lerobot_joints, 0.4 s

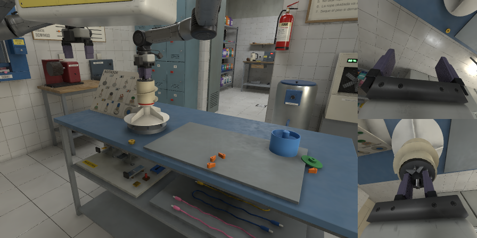R joints 71 -6 -92 69 72 -83 93, 494 146 276, 1 0 -100, -29 -96 0, 26. L joints 1 64 -4 144 72 -109 52, 289 344 375, 0 0 -100, 0 -100 0, 94. Torso joints 509. Base. Camera -438 -314 404, 90 27 -33, 29 -96 1
{"right_j1.pos": 71.0, "right_j2.pos": -6.5, "right_j3.pos": -92.0, "right_j4.pos": 68.6, "right_j5.pos": 71.8, "right_j6.pos": -83.2, "right_j7.pos": 93.3, "right_grip.pos": 27, "left_j1.pos": 0.8, "left_j2.pos": 64.2, "left_j3.pos": -4.0, "left_j4.pos": 143.8, "left_j5.pos": 71.8, "left_j6.pos": -108.8, "left_j7.pos": 51.8, "left_grip.pos": 100, "t1.pos": 508.9, "forward.pos": 0.0, "left.pos": 0.0, "turn_left.pos": 0.0}

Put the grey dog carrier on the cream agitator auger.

{"right_j1.pos": 70.2, "right_j2.pos": -6.7, "right_j3.pos": -92.4, "right_j4.pos": 67.8, "right_j5.pos": 71.3, "right_j6.pos": -82.5, "right_j7.pos": 92.9, "right_grip.pos": 21, "left_j1.pos": 0.8, "left_j2.pos": 64.2, "left_j3.pos": -4.0, "left_j4.pos": 143.8, "left_j5.pos": 71.9, "left_j6.pos": -108.8, "left_j7.pos": 51.9, "left_grip.pos": 100, "t1.pos": 508.9, "forward.pos": 0.0, "left.pos": 0.1, "turn_left.pos": 0.0}
